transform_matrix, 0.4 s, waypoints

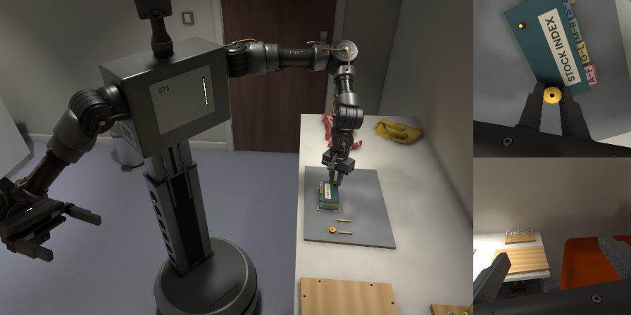R 433 -449 1304, 87 49 -7, 49 -83 27, 110. L 443 418 922, 0 0 -100, -100 -8 0, 21. Base. Camera 974 -445 1778, -64 48 -60, 64 77 -7
right matrix: -0.075 0.491 0.868 0.433 0.269 -0.829 0.491 -0.449 0.960 0.270 -0.070 1.304; gripper: 0.110
left matrix: 0.081 -0.997 0.000 0.443 -0.997 -0.081 0.001 0.418 -0.001 0.000 -1.000 0.922; gripper: 0.021
base: 0.000 0.000 0.000

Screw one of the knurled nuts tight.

right matrix: -0.074 0.490 0.868 0.433 0.268 -0.829 0.491 -0.450 0.960 0.270 -0.070 1.304
left matrix: -0.371 -0.929 -0.007 0.443 -0.929 0.371 -0.003 0.418 0.006 0.005 -1.000 0.923; gripper: 0.036
